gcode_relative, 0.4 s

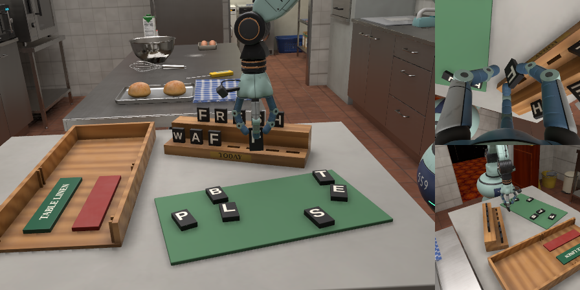R 478 -142 118, -2 3 -100, -9 -100 -3, 36, tips 0 -24 145, 24 12 146, -24 12 146. Base. Camera 596 841 481, -2 -93 -37, -100 4 -4

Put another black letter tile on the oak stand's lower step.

G91 G1 X37.5 Y-85.1 Z5.6 A-1.0 B-0.2 C-12.5 S21.7
